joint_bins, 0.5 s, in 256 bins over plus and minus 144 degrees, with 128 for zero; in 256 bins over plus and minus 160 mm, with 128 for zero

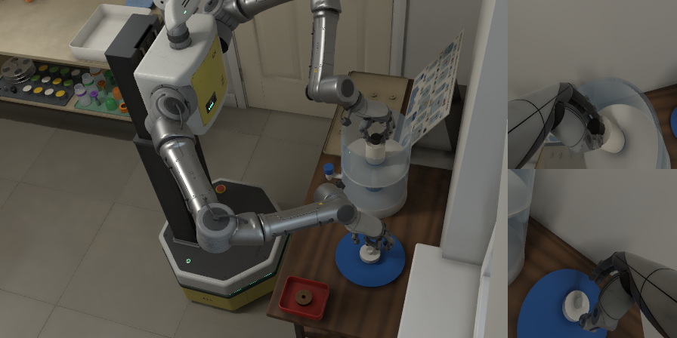R joints 58 63 -63 89 -126 52 -132, 698 -293 850, 2 0 -100, 100 0 2, 65, tips 12 10 134, 25 91 135, 7 92 136, -11 44 72. L joints 118 27 -111 103 79 -70 125, 660 -43 1034, 0 1 -100, -91 -40 0, 26, tips 15 -27 134, 26 -68 136, 7 -69 135, -11 -46 61. Torso joints 700. Base. Camera 866 -1249 2382, -30 57 -76, 94 32 -13

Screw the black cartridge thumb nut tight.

128 128 128 128 128 128 128 161 128 128 128 128 128 128 128 128 128 128 128 128 124 138 126 131 119 158 87 27 127 129 128 128 128 128 128 128 128 128 128 128 128 128 128 128
